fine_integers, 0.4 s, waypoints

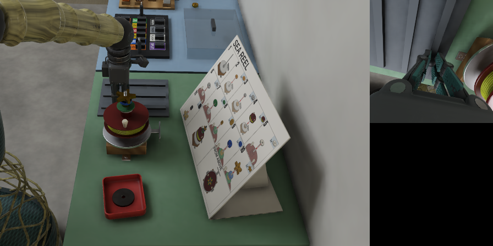R 527 206 42, -1 -1 -100, 31 -95 0, 13. Camera 926 -758 881, -15 73 -67, 97 25 6
52711,20573,4222,30990,4841,-113,1343

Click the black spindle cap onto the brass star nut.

54202,17877,19234,31012,4701,-77,731
